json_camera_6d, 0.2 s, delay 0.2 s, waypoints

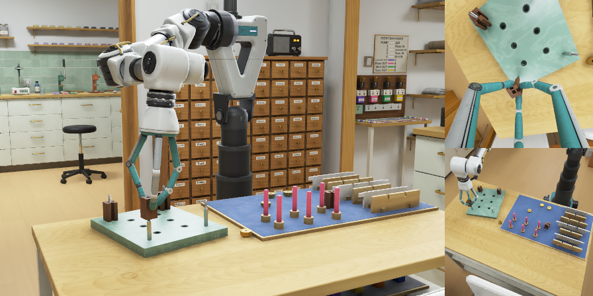R -147 115 1062, -9 99 9, 93 11 -36, 16, tips 0 -18 199, 7 4 196, -15 9 199. Base. Camera 1145, 0 -99 -16
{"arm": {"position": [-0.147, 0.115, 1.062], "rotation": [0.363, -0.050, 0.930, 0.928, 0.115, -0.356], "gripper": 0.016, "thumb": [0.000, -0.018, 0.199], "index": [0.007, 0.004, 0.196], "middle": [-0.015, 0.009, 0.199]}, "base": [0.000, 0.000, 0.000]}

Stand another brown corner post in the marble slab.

{"arm": {"position": [-0.147, 0.156, 1.069], "rotation": [0.363, -0.057, 0.930, 0.928, 0.111, -0.356], "gripper": 0.002, "thumb": [-0.001, -0.008, 0.196], "index": [0.006, 0.004, 0.196], "middle": [-0.005, -0.004, 0.194]}, "base": [0.000, 0.000, 0.000]}
